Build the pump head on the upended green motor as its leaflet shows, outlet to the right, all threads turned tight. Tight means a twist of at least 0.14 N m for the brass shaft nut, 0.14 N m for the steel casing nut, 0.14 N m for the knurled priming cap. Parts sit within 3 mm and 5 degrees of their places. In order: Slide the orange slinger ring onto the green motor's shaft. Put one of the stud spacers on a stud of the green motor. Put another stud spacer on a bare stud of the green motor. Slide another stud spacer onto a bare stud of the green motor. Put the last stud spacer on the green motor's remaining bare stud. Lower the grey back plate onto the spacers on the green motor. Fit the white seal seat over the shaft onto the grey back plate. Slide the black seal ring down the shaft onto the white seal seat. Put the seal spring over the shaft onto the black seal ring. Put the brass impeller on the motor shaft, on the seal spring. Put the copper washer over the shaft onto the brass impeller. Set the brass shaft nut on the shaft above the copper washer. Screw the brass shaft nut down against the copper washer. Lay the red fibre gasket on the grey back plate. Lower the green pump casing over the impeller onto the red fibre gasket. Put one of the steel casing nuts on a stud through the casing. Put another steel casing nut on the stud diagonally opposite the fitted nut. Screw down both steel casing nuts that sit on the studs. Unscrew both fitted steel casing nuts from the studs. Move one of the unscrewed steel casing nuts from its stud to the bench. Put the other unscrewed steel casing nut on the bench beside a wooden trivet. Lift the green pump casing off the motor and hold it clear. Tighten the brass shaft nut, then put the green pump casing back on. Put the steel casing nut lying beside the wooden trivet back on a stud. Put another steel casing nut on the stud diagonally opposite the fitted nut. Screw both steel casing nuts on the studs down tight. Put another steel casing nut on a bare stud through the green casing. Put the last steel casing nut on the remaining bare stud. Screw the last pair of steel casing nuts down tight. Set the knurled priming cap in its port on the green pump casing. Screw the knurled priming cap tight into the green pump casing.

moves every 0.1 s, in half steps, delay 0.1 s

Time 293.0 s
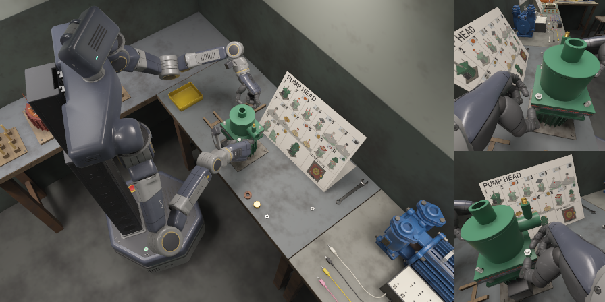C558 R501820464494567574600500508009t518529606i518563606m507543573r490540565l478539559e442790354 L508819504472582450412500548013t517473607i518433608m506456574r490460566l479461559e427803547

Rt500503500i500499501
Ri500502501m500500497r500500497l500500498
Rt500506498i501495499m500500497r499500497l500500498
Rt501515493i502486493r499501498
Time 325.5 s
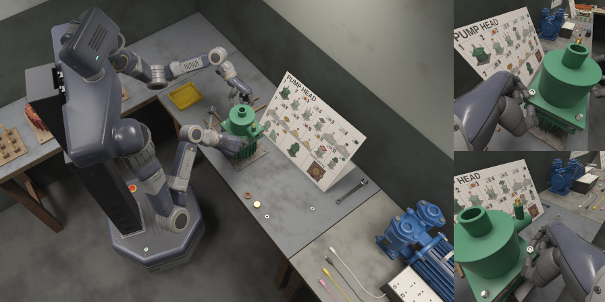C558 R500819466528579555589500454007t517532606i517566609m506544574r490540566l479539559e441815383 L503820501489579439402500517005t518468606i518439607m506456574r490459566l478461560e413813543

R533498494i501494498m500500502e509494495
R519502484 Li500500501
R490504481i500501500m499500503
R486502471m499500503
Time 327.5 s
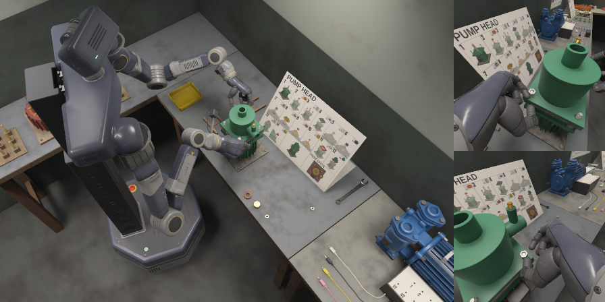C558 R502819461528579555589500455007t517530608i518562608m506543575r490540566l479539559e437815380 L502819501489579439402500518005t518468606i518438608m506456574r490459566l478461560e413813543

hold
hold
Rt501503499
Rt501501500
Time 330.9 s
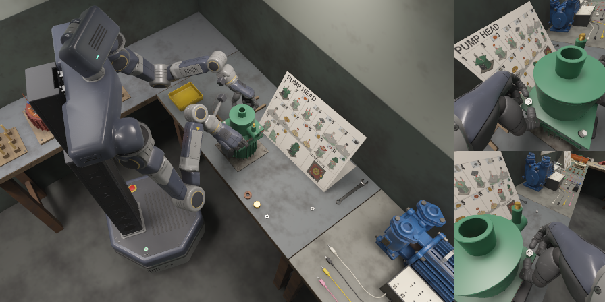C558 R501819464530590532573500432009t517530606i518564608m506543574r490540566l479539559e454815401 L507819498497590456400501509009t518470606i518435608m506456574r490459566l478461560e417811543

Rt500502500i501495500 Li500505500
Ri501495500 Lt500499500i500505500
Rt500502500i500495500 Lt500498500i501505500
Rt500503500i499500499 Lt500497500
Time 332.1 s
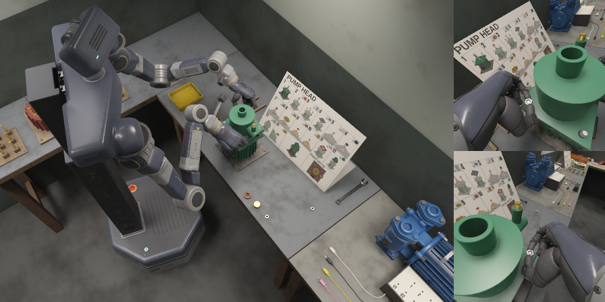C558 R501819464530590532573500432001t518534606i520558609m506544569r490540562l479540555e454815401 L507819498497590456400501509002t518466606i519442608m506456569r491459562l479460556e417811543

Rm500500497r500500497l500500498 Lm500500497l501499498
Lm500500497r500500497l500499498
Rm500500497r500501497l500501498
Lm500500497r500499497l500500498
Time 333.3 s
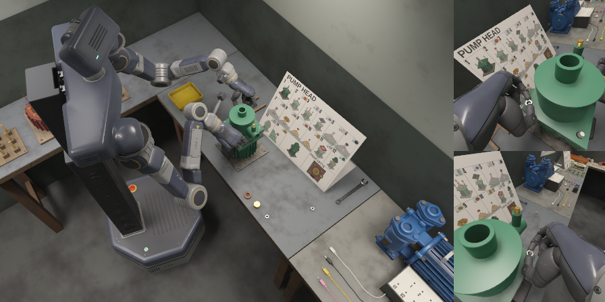C558 R501816464530590532573500432002t518534606i518558609m506545563r490542556l478542551e456814402 L507816497497590456400501509002t518466606i519442609m506455562r490458556l478459551e418810543

R500488500e480514522 L498488499
R498496499
hold
hold
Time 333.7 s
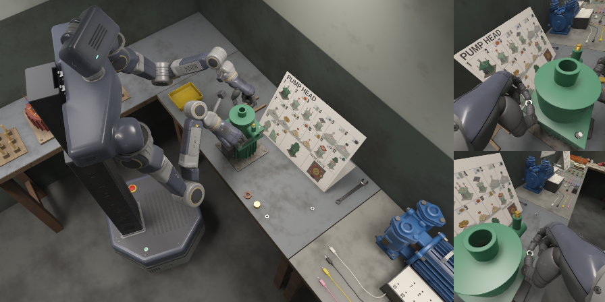C558 R501814464530590532573500432002t518534606i518558609m506545563r490543556l478542551e453816406 L507814497497590456400501509002t518466606i519442609m506455562r490458556l478459551e419810544

hold
Le502488520
Le502476542
L499498502e501468550
Le501462550
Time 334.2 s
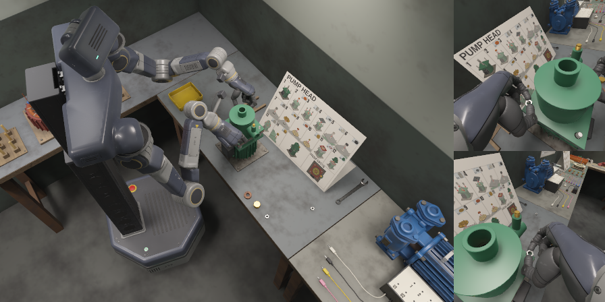C558 R501814464530590532573500432002t518534606i518558609m506545563r490543556l478542551e453816406 L507814497497590456400501509002t518466606i519442609m506455562r490458556l478459551e419807548

Le503458551
Le504456549
Le505452547
Le506456539
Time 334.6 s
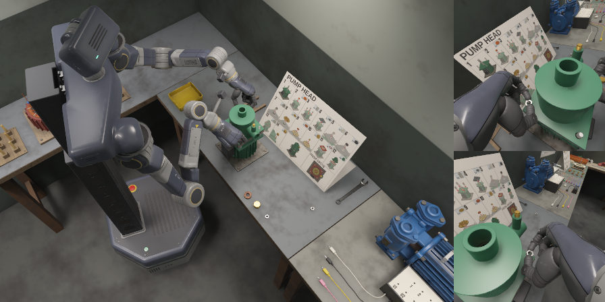C558 R501814464530590532573500432002t518534606i518558609m506545563r490543556l478542551e453816406 L507814498497590456400501509002t518466606i519442609m506455562r490458556l478459551e419799559

hold
hold
hold
hold
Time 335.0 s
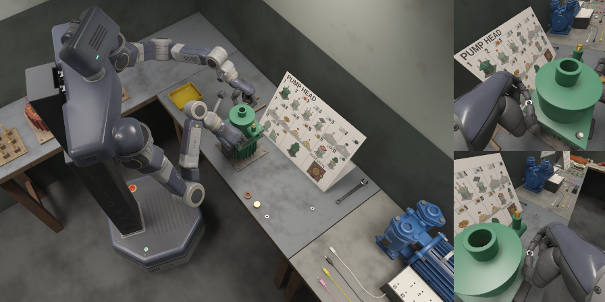C558 R501814464530590532573500432002t518534606i518558609m506545563r490543556l478542551e453816406 L507814498497590456400501509002t518466606i519442609m506455562r490458556l478459551e420793564

R498512469500492500500 L481488505500504500500
R501526438498486499500 L462482513500510500500
R516532422499482497500e351540485 L435504521501516498500e446514517
R535532424499478497500e343534531 L414534530500522500500e417530514
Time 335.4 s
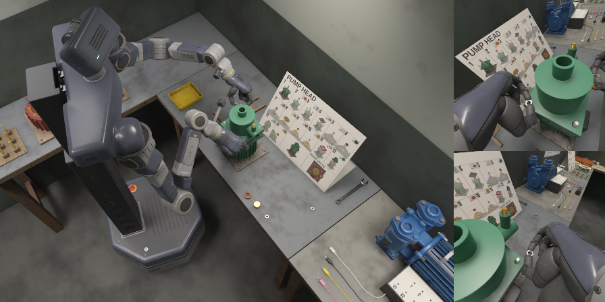C558 R502818456528590533578499437002t518534606i518558609m506545563r490543556l478542551e443820401 L502812500495590456401501514002t518466606i519442609m506455562r490458556l478459551e417793566

R560532436497480497500 L405550537500524500500e401538505
R582534453497484497500 L404552539498524499500e398536497
R587544466499488497500t500508497i503489493r500501500 L406552535498526499500
R580558474499490497500 L405550533500526500500
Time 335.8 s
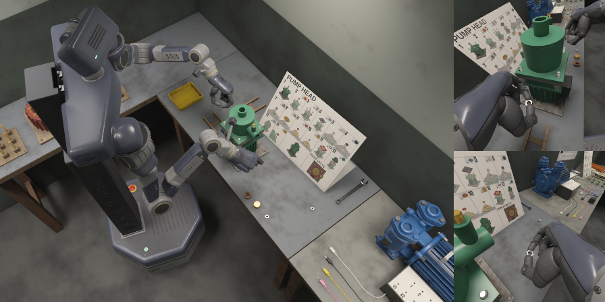C558 R516825444524590536586497449002t518534606i518558609m506545563r490543556l478542551e425824403 L481823508489590457405502530002t518466606i519442609m506455562r490458556l478459551e397801567

R555574481499492497500 L403550532500526500500
R531590489 L404552534500526500500e413508480
R512600496 L408560534500524500500e421502481
R504600502 L418572532500522500500e432500477
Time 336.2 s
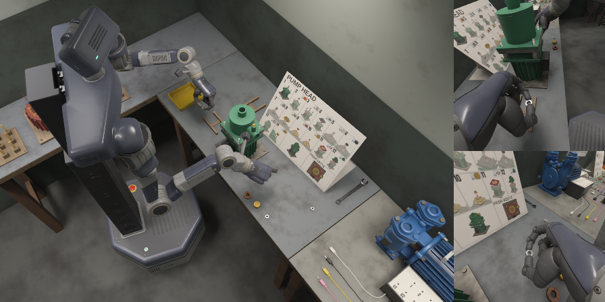C558 R527843440523590537588497453002t516534606i523556609m506545563r490543556l478542551e424824403 L460834514482590460412504547002t518466606i519442609m506455562r490458556l478459551e375806562

R500586500 L436588524502518501500e450504473
R498566499 L457596515502512501500e469508475
R499542497500500500500t503508496 L475588507e489512480
R498524499 L488570502
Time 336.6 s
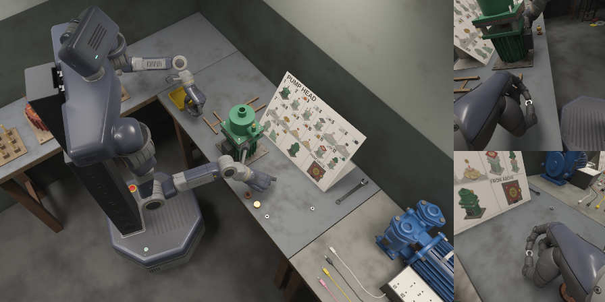C558 R527860440523590537588496453002t516534606i523556609m506545563r490543556l478542551e418824408 L448853519478590462418504557002t518466606i519442609m506455562r490458556l478459551e363807555

R498516499 L496546500500502500500
R498514499 L498526499
L500516500
L500512500502500501500
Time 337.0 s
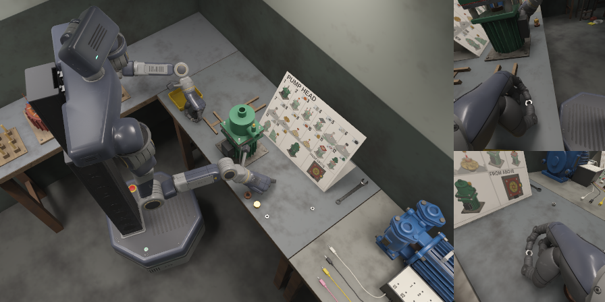C558 R527863440523590537588497453002t518534606i523556609m506545563r490543556l478542551e417825409 L448862519477590462418504558002t518466606i519442609m506455562r490458556l478459551e363809553

L498506499t502492497i502511493r499499500
L498504499
L498504499
hold
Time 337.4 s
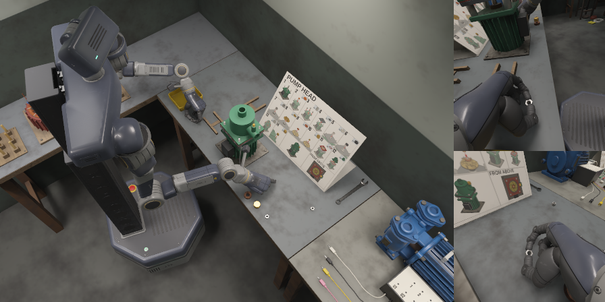C558 R527863440523590537588496453002t518534606i523556609m506545563r490543556l478542551e417825409 L448863519477590462418503558002t519466606i519443608m506455562r490457556l478459551e364809553

R498500499t503508496
hold
Rt502504498i498493496 Lt500496498i500505497
Rt499500500i500499500 Lt500499500i500501500
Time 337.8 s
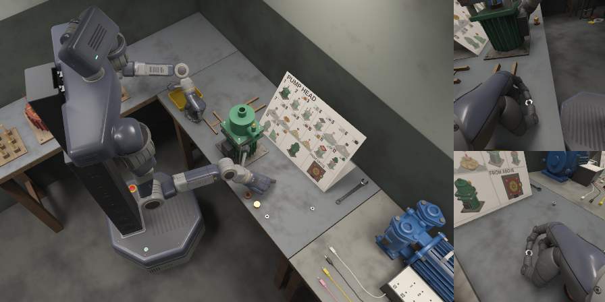C558 R527863440523590537588496453002t519534606i523556609m506545563r490543556l478542551e417825409 L448863519477590462418503558002t519466606i519443608m506455562r489457556l478459551e364809553

Rt499498500i501501500 Lt500502500i500499500
Rt499497501i501503500 Lt500503500i500497500
Rt500496501i501504499 Lt500505502i500496500
Rt499493500i499509499m500499503r500499502l500499501 Lt499507502i499492500m500501503r500501502l500501501
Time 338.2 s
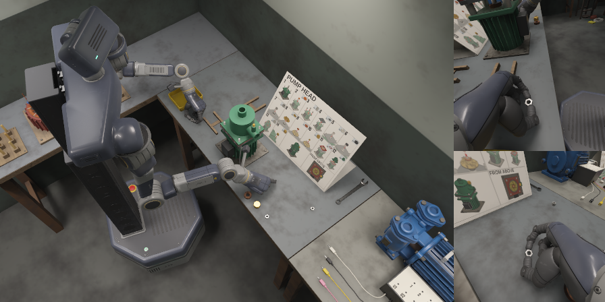C558 R527863440523590537588496453006t518531607i524559609m506545563r490543556l478542551e417825409 L448864519477590462418503558006t519469606i519440608m506455562r489457556l478459551e364809553

Rt500496499i497507499m500500506r500500504l501497503 Lt499505500m500501506r500500504l500501504
Rt500499499i496504500m500499507r500499504l500499504 Lt498504500m500500506r500501503l500501503
Ri497501500m500500506r500497504l500499503 Lt498502500m500500506r501503504l501501505
Ri497500500m500500505r500498504 Li499500499m500500505r501502504l501501504
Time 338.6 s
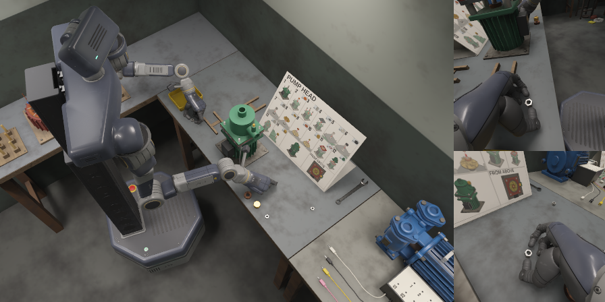C558 R527863440523590537588496453013t517527606i520567608m506543570r490542560l478540554e417825409 L448864519477590462418503558014t518474606i518433608m506456568r490458560l478460555e364809553

Rr500499505l500500503 Lt498501500m500501504r500501504l501501504
Ri498500500 Lt498501500m500500503
R500492500m500500501l501501503 L498494499r500500502
R498482499l501500502 L498482499m500500501r500500502
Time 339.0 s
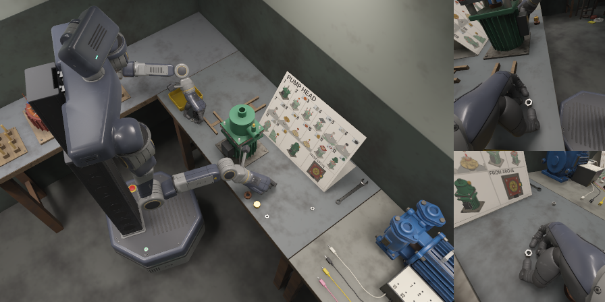C558 R527863440523590537588496453013t518527606i518567608m506544574r490540565l478540558e417825409 L448864519477590462418503558014t517474606i517433607m506456574r490460564l479461559e364809553

R494468498500494500500t499493501i499506500 L498460499t499509500i499491500
R486454492497486501500 L498434499t499510501i499489500
R479444489496478500500t499495500l500499501 L498412499t500508501i499491500
R470440488495470502500 L500396496
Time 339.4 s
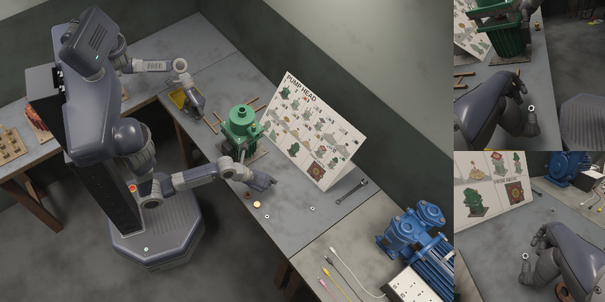C558 R525855440520591537591496459022t517521607i517572608m506544574r490540566l479540559e416825410 L448853519477590463418503557028t515483607i516424607m506457574r490460566l479461559e363807555

R466438488495466502500 L502390490501502498500
R467438486495464502500 L508390480503504497500e527476539
R472438489495464502500 L517396464507506494500e548474546
R478438491495464502500 L526406446509510493500
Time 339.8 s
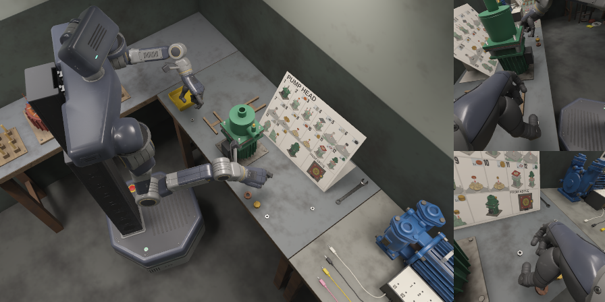C558 R518842437510592537599496484023t516521607i517573608m506544574r490540566l478539560e414825412 L449829517478591465419503559031t516485607i516422607m506457574r490460566l479461559e365803561

R486438492495464502500 L535416434513512490500
R493438495495464502500e563486420 L543424427515514489500
R501438498495464502500e575476412 L552432424516516487500
R507438499493464501500 L562436428514516486500
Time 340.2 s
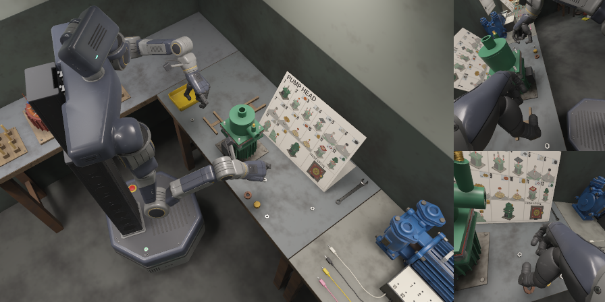C558 R515828436499594534599497511023t516521607i517573608m506544574r490540566l478539560e424823400 L458812503482596477426502567031t516485607i516422607m506457574r490460566l479461559e386796572

R514438503493464501500 L570440438512514486500
R522438505496466500500 L579444448512512487500e627434489
R527438509496466498500 L585448455512512487500e614432479
R527438509494464498500 L589450461510510487500e602436466
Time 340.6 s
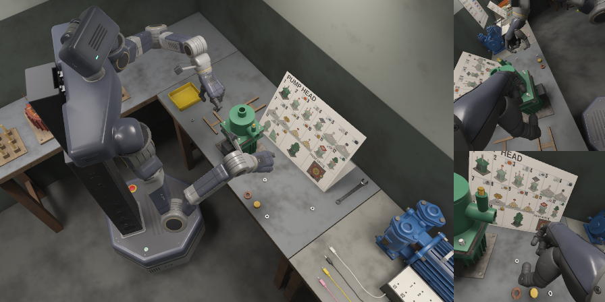C558 R519815437491596528593499537023t516521607i517573608m506544574r490540566l478539560e442815384 L475799491489599489433501575031t516485607i516422607m506457574r490460566l479461559e417783573

R523442507496468500500 L590450463509510489500e589444461
R519452508497476501500 L590452465509512489500e582444451
R512468507498484499500 L582456468509510489500e566450454
L566464475506508490500e549460459
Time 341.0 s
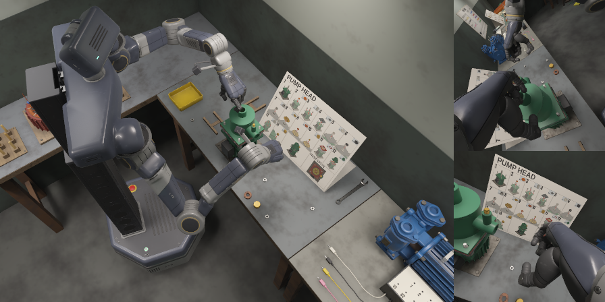C558 R524804438485597522583500556023t516521607i517573608m506544574r490540566l478539560e459803378 L496789483496600497440500580031t516485607i516422607m506457574r490460566l479461559e437769564

L543476485504504491500
L517490496502502494500
R497498501
hold
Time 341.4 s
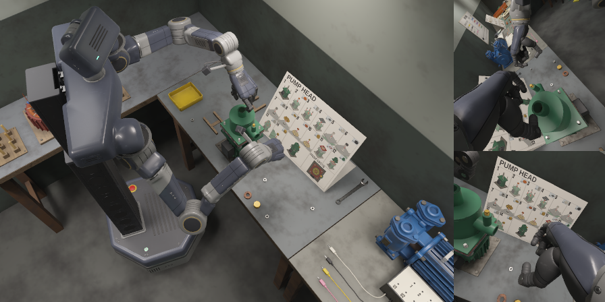C558 R524803438485597521582500557023t516521607i517573608m506544574r490540566l478539560e460802378 L504785480501600500443500582031t516485607i516422607m506457574r490460566l479461559e445763558

hold
hold
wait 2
L495498502
hold
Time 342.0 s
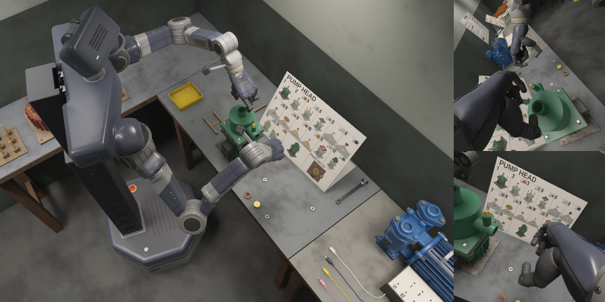C558 R524803438485597521582500557023t516521607i517573608m506544574r490540566l478539560e460802378 L504785481501600500443500582031t516485607i516422607m506457574r490460566l479461559e445763558

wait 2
Lt500500501i500499502m500500501
Lt501504507i500493510m499499511
Lt502513514i502483516m499487533
Lt499521514i504478513m499456546
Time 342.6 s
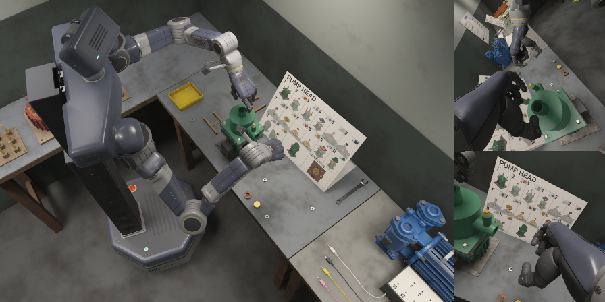C558 R524803438485597521582500557023t516521607i517573608m506544574r490540566l478539560e460802378 L503785481501600500443500582036t517488612i516416616m505457583r490460566l479461559e444763558

Lt499520507i507483505m501443535
Lt499512502i504495501m501456515
Lt499506500i504498500m501477502
Lm501492499
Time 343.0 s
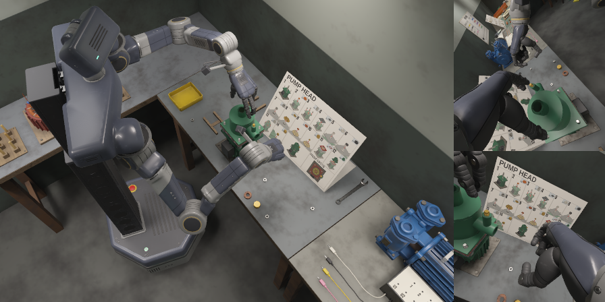C558 R524803438485597521582500557023t516521607i517573608m506544574r490540566l478539560e460802378 L503785481501600500443500582096t516510624i522396625m506399626r490460566l479461559e444763558

hold
L497500501t500489501i500508500m500508499
L497502501499500502500t500484501i500512500m500512500
L497506501t500486500i500512500m500512500
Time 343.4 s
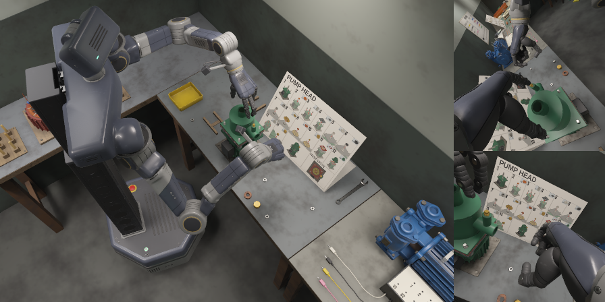C558 R524803438485597521582500557023t516521607i517573608m506544574r490540566l478539560e460802378 L503785481500600500443500582083t515501625i524405625m506402625r490460566l479461559e444764558

L498506499t500489500i500512500m500512500
L497508501t500487500i500513500m500512500
L497510501t500492500i500512500m500512500
L497512501t500495500i500505500m500505500
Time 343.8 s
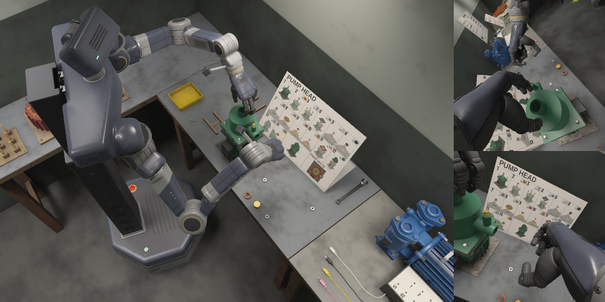C558 R524803438485597521582500557023t516521607i517573608m506544574r490540566l478539560e460802378 L503787481500600500443500582055t515488624i524419625m506416625r490460566l479461559e444764558

L497512501t500497500i500503500m500505500
L497514501i500502500m500502500
L499516502t501486498i499508499m500507499r500499498l500499498
L499516502t500496500i500502500m500502500r500499500l501500500
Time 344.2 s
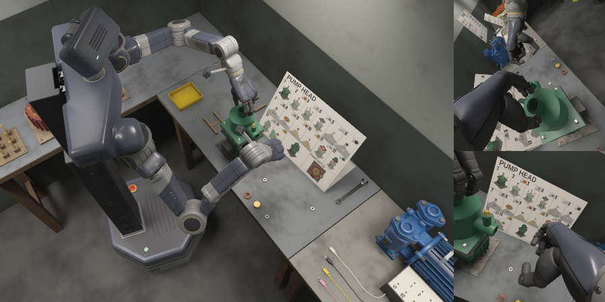C558 R524803438485597521582500557023t516521607i517573608m506544574r490540566l478539560e460802378 L504790481500600500443500582045t515483624i524424625m506422625r490460566l479461559e444766558

L497516501t500503500i500498500r500500501l500500501
L497514501t499507501
L497512501
L497512501t500501500
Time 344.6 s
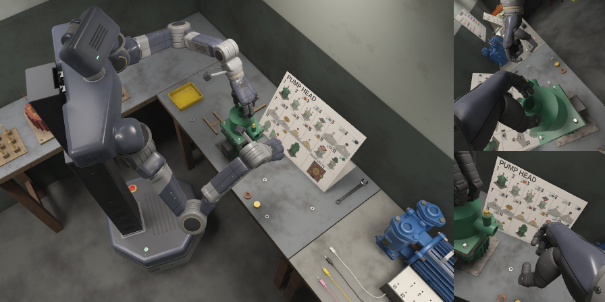C558 R524803438485597521582500557023t516521607i517573608m506544574r490540566l478539560e460802378 L504794481500600500443500582044t515483624i523424625m506424625r490460566l478461560e443769558

L497510501
L497508501
hold
L497502501
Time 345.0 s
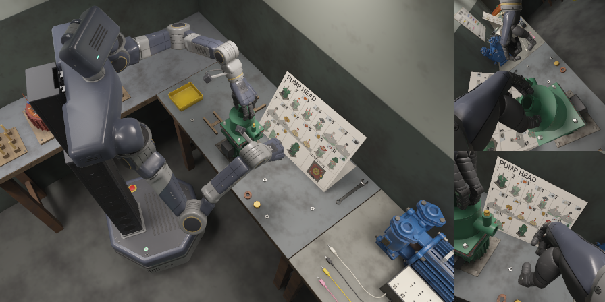C558 R524803438485597521582500557023t516521607i517573608m506544574r490540566l478539560e460802378 L504796481500600500443500582044t515483624i523423625m506424625r490460566l478461560e442770558

Lt500496500i500504500m500504500
Lt500495500i500505500m500505500
Lt500495500m500505500
Lt500496500i500504500m500505500
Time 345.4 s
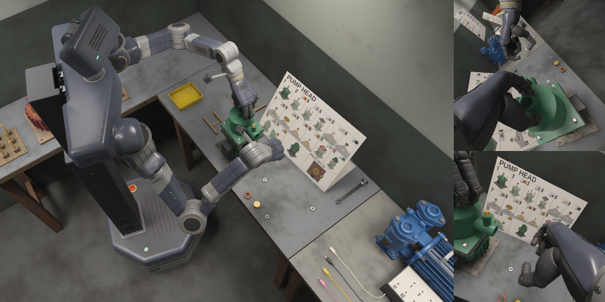C558 R524803438485597521582500557023t516521607i517573608m506544574r490540566l478539560e460802378 L504796481500600500443500582037t515479624i523427625m506428625r490460566l478461560e442770558

Lt500496500i500504500m500505500
Lt500496500i500504500m500505500
Lt500501500i500504500m499500500
Li500505500m500499500
Lt500492498i500502499m500504498r500500499
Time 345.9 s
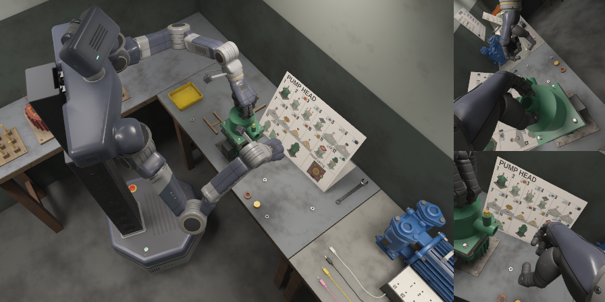C558 R524803438485597521582500557023t516521607i517573608m506544574r490540566l478539560e460802378 L504796481500600500443500582030t515477625i524432626m506431626r490460566l478461560e442770558

Lt502478494i499508497m500511496r500500497l501500498
Lt502474492i498511496m500513495
Li498512497r500500497l501500497
Lt501477493r500500497
Lm499512496r500500497l501500497
